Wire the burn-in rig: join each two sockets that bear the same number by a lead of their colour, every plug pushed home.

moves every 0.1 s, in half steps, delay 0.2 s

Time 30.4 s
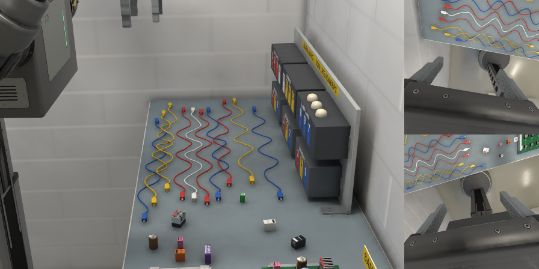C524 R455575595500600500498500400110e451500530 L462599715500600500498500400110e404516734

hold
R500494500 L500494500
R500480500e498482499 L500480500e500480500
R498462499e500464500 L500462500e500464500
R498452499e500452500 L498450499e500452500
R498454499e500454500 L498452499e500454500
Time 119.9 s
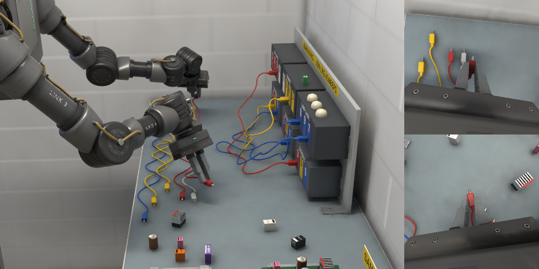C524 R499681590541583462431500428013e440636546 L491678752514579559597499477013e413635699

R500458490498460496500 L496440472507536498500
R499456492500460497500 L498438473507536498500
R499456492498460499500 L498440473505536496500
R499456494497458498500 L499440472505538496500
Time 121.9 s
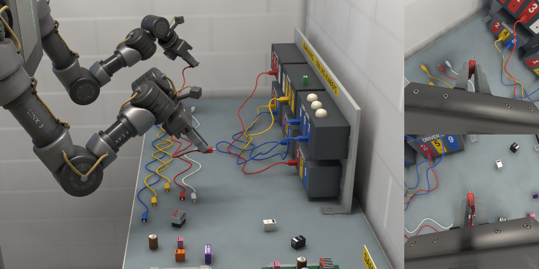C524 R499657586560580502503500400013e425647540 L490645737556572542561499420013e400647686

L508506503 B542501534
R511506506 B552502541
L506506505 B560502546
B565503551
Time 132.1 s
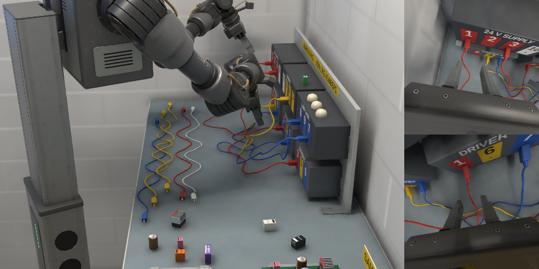C524 R545682691535591521501522403037e513627606 L544642764554584503502503400037e471624703

B469500481
B456500477
R492492493 L491490492 B446501470
B438501463
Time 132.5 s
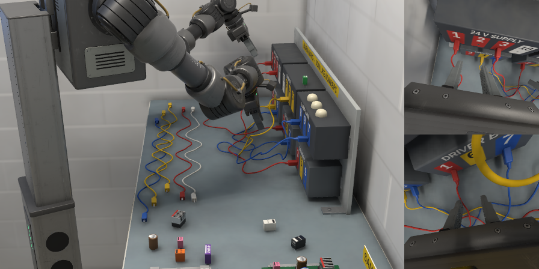C524 R543683680536591519495522403037e502627595 L546643753554584500496502400037e467624695

B435501460
B433501458
L501500501 B436501457
B440501459
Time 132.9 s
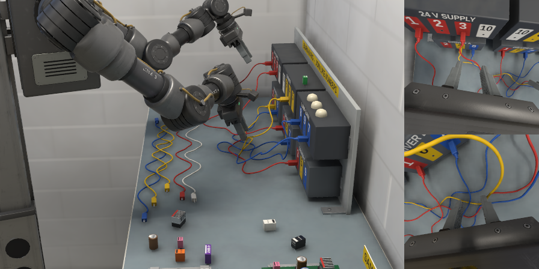C524 R526682655538591515484522404037e476627575 L537642727554584494485503401037e453624678

B449500465
B458500470
R487526473 B471500477
R497498487500502500500 B504500503
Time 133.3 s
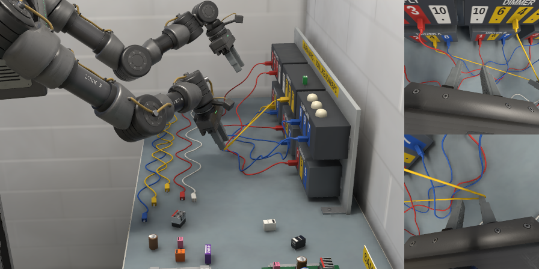C524 R511678639542589515477527406027e454625562 L527642706553584488474503403037e440624666

R490498474500504503511
R490510471496506507500
hold
hold
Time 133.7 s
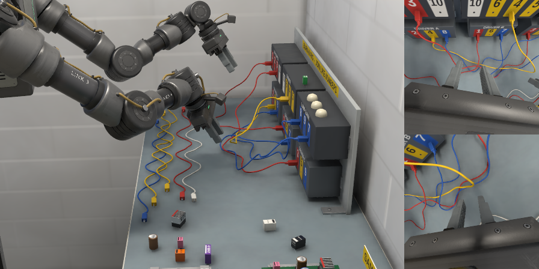C524 R510678640544588518480529406037e455626561 L526642707553584489475503403037e440624667

R488492505
hold
hold
hold
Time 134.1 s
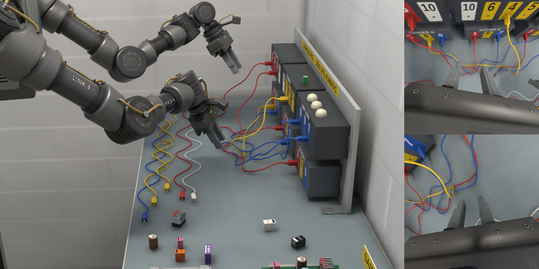C524 R509677638543589516477528407026e454625562 L526642705553584488474503403037e440624667

hold
hold
hold
hold
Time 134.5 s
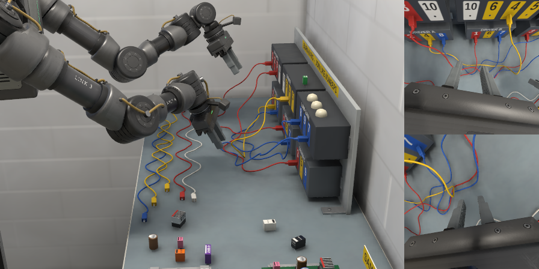C524 R511678638543589516477528407026e455625562 L527642704553584488474503403037e440624667

hold
hold
B499500500
B493500496
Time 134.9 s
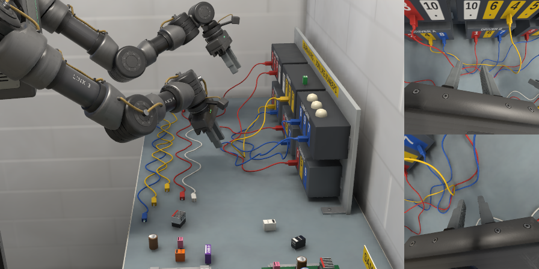C524 R510678639543589516477528407026e455625562 L527642705553584488474503403037e440624667

B484500490
B480500486
B486500491
hold
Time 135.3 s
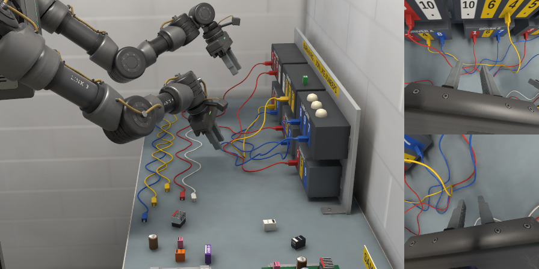C524 R508678635543589515475527407026e449625559 L526643701552584487472502404037e437624664

hold
hold
hold
L496496499
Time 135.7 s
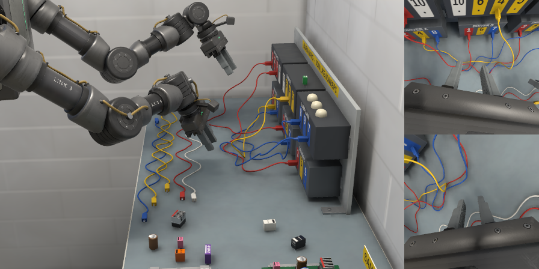C524 R505678633543589515475528407026e447625558 L524642699553584487472503404037e436624664

hold
hold
hold
hold
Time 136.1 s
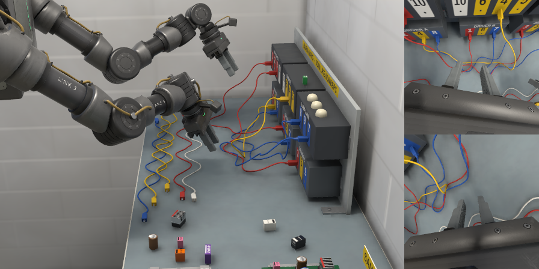C524 R505677633543589515475528407026e448625559 L523642699553584487471503404037e436624664

R497504485499504504500 L489512520500488500500
R487504464497508508500 L470518538500474500500
R481508447497512510500 L455526553499464502500
R481508444496514512500 L453530559499462502500
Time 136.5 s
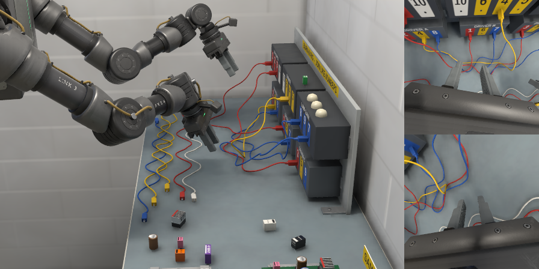C524 R505678631542590514473527408026e446627557 L523644701553584490477503403037e434626665

R483514441494516513500 L454536563500460503500
R485512442494514513496 L456536565500458503500
R483512441496514515500 L456536565499458502500
R482510439497516513500 L453534562500458500500
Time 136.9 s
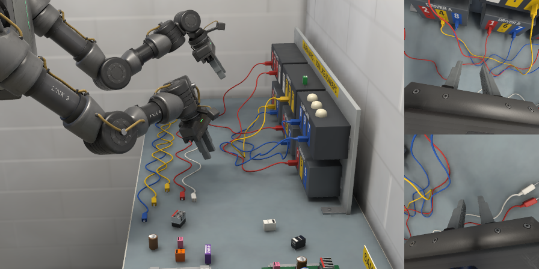C524 R501680620535593507462521410026e441633554 L513650713553585504504502400037e425634670

R481512444496518512500 L454534561500458500500
R483510448495520509500 L457534560500458500500
R487510462495526506500 L465538559500460500500
R488510473493534502500 L472542554500460500500
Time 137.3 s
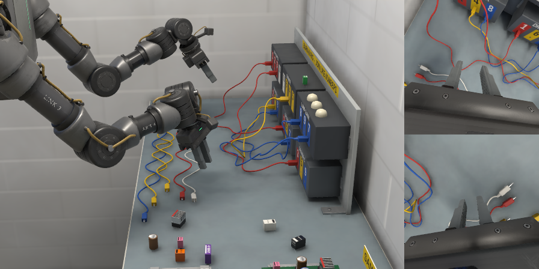C524 R498683608527596502450515415022e434638553 L504657726549585519533502406037e415639678

R490508484490538500500 L479544549500460500500
R490508484488540498500 L481544549501460498500
R490506484488540498500 L480544548501460498500
R490508484490540500500 L480544548501460498500
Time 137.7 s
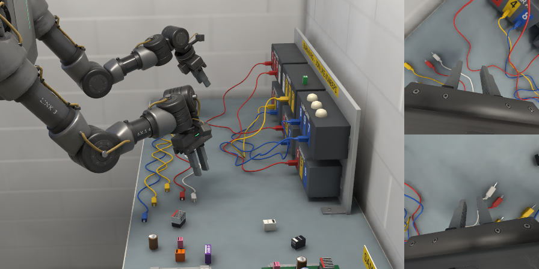C524 R495684603524597491431510428022e433639553 L499665737542585532558501419037e410640685

R488508486490540500500 L480544548501460498500
R488508486490540500500 L480542551501460498500
R488508486489540501500 L480542548501460498500
R490508487490540503500 L480542551501460498500
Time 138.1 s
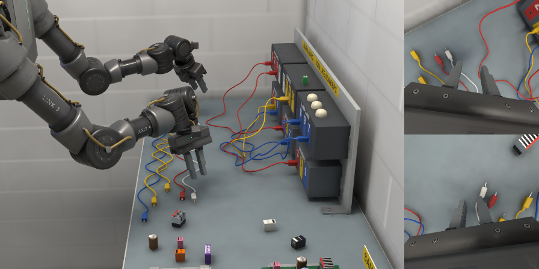C524 R493686600520595477414506450022e435638554 L495675747532584543579501438037e409638690

R490506487490540503500 L480544548501460498500
R488508486490540503500 L481542546500460500500
R490506487492534504500 L483536540500466500500
R493504489495526503500 L488526531501474498500
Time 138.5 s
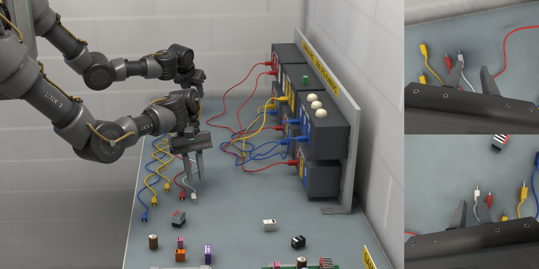C524 R491688597511593466403502476022e436635557 L490684757520584551593500463037e415634692

R497502495496514502500 L492516517
L496504505500494500500
R498500499500500500500
hold
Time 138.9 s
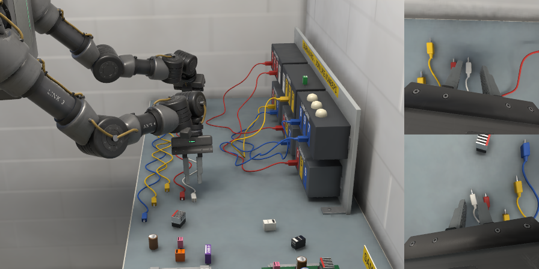C524 R490689595503592461400500491022e437634559 L488689763512584554597500478037e420630693

R500500500
R504500501500494500500
R510500500500484500500
R515500497500474500500
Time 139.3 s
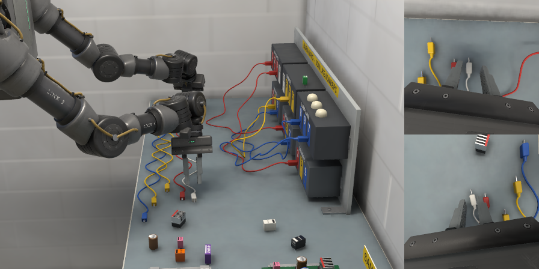C524 R490689595503592461400500491022e437634559 L488688763512584553598500478037e420630693

R520500498503466500500
R522500497503462500515
R522500495502462501500 L500498497500498500500
R524500496500462500500
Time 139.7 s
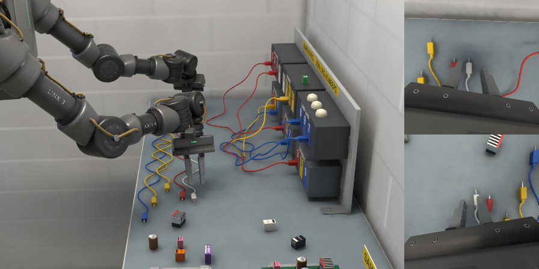C524 R493689595511592463404500472022e438635556 L488689763512584553598500478037e420630693

R522500497500462500500
R521502496502462501500
R520500498502462501500 L498498499
R507500498498466499500e504502483 L498498499500498500500
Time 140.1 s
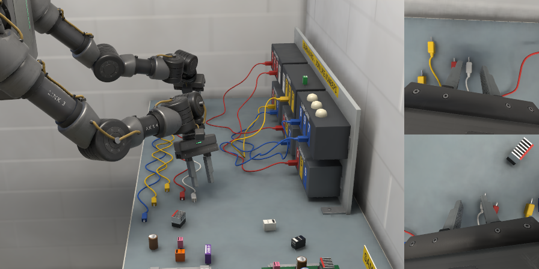C524 R498689595520593468415500447037e440635553 L488688762511584553598500479037e420630693

R484498500493472492500 L500498497
R460498502489480488500 L500498497
R446498503487488487500 L500498497497500500500
R453498501489496488500 L498498499
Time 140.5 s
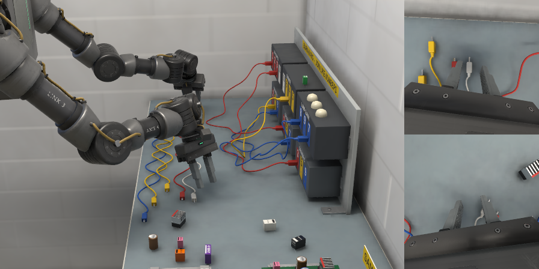C524 R497689595529591471429500430037e438637549 L488688762511584553598500480037e420629693

hold
R496500499
hold
hold
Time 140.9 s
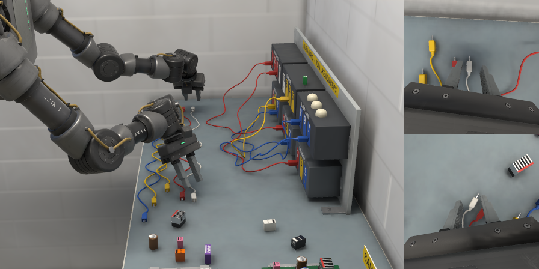C524 R490688595536587466431500427037e436639547 L488688762511584552598500480037e420629693

R524500502505504507500 L500498500501502498500
R545500505511510512487 L500498500501504498491
R545500505513520513500 L502500501503506500500
R523502503509526507500 L502502501
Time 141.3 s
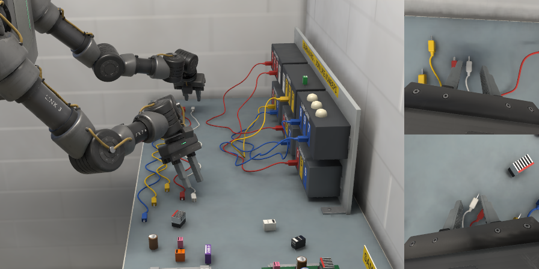C524 R493688595533589468430500429037e438637549 L488688762512584553598500479037e420630693

R502500501505532504500 L499500502503504500500
R484498500502536501500
R477496500500536500500 L498498499501504498500
R476498501501536498500 L498498499
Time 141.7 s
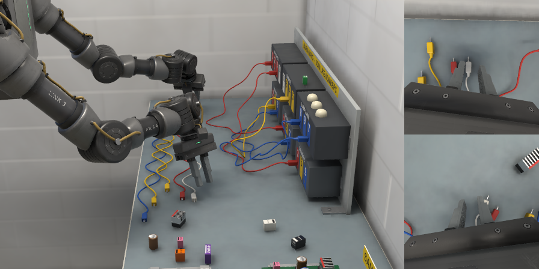C524 R497689596522592468418499443024e439635554 L488688762513583554597500476028e418631693

R478500498500536500500 L498500499500504500500
R478500498500536500500
R480498499500532500500 L500500500500502500500
R484498500500524500500
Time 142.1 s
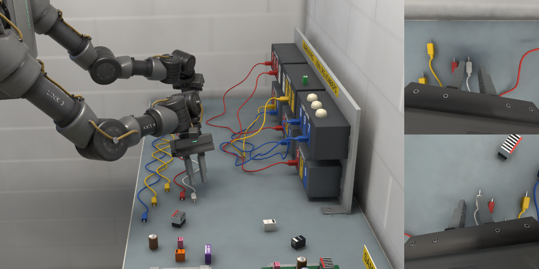C524 R493688595513592463406500466024e437635556 L488688762515583554596500474028e417632693

R493498499500514500500
hold
hold
R507500501500488500500
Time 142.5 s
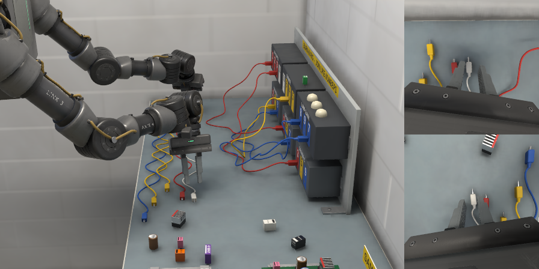C524 R490688596507592462402500481024e437635557 L488688762515583553596500473028e417632693

R512500502498476499513 L500500500500502500500
R519502502498468499500
R520502503500464500500
R522502502500462500500
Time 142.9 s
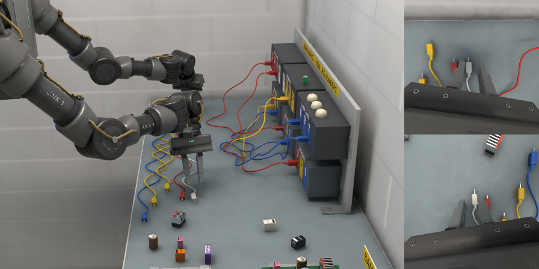C524 R492688596512592462404500471026e437635556 L488688762515583553596500473028e417632693

R522502502500462500500 L500500500500502500500
R523502503500460500500
R519500502498462499500e512496489 L497500500
R503498500495466496500 L499500502
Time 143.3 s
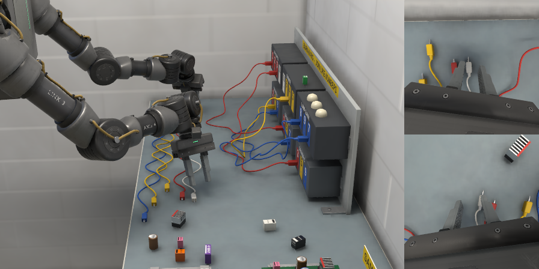C524 R496689596521592466415500447037e439635553 L488688762516583553596500472028e416632693

R484498495492472494500 L500500503499500502500
R465498490489480488500
R455498489487488487500 L500500503500498500500
R465498493
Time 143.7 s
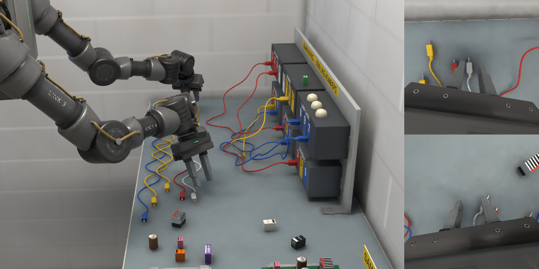C524 R496688596531590469430500429037e438637549 L488688763515584553596500472028e417632693

R484500498497500498500 L500500500
hold
hold
hold
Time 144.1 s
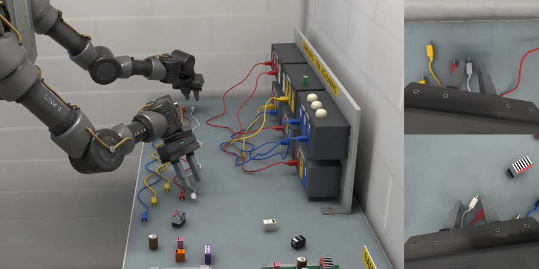C524 R490688595537586466432500426037e436639547 L488688763515583553596500472028e417632693

hold
R524500502506504505500 L497500498500496500500
R547502502513510513487 L497500498500492500500
R547502502513520513500
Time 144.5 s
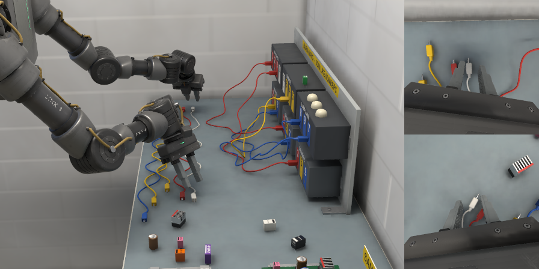C524 R490688595537586466432500427037e436638548 L488688763515583553596500473028e417632693

R526502503510526510500 L500500500500496500500
R500500503506532505500 L500500500
R484496500504536501500 L499498502500500500500
R476498498501538498500 L499498502500502500500
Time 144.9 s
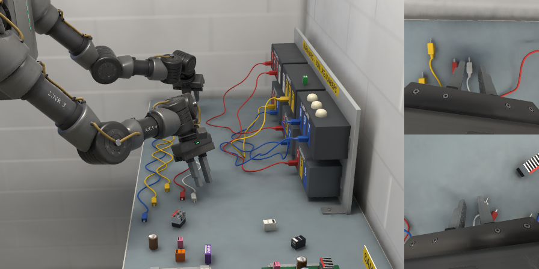C524 R498689596525592468422499437024e440635553 L488688763513583554597500476028e418631693

R477498500500538500500
R477500500500538500500 L500500500500504500500
R480498499500536500500
R480498499500532500500
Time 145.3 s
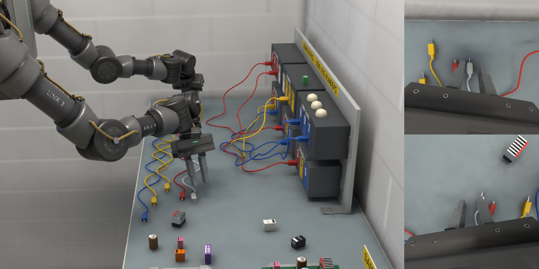C524 R494688596516592464408500460024e438635556 L488688763513583553597500476028e418631693

R484498500500524500500 L500498500503502500500
R491500498500514500500
R497500498
hold
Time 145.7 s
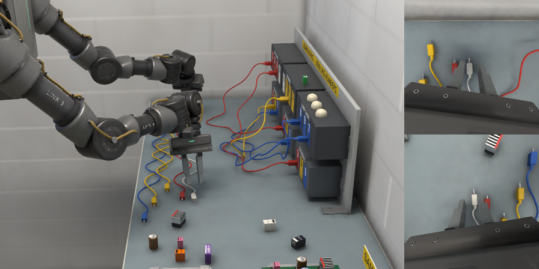C524 R490688596508592462402500480024e437635557 L488688763515583554596500474028e417632693

hold
R507500501500488500500
R514500501500476500513
R519500502500468500500
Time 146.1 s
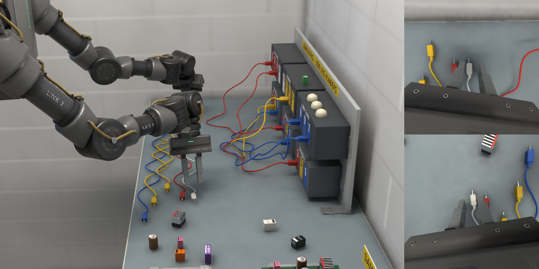C524 R490688595508592462402500480024e437635557 L488688763515583554596500473028e417632693

R519500502500466500500
R520502503498464499500
R522502502498462499500
R522502502500462500500
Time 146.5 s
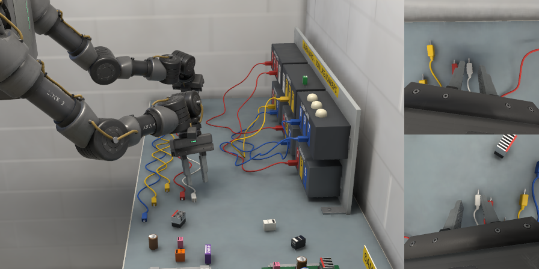C524 R494688596516592464409500459037e438635555 L488688763515583554596500473028e417632693

R517500501500462500500
R503498500495466496500
R485498496493470492500
R465498493489480488500
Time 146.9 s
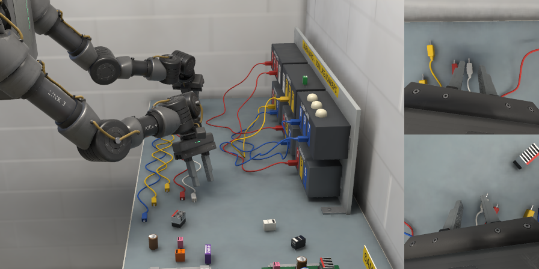C524 R498689596526592469423500436037e439635551 L488688763515583554596500473028e417632693

R455498492489488488500e479520481
R467498494e485512493
R487500497497498498500
hold
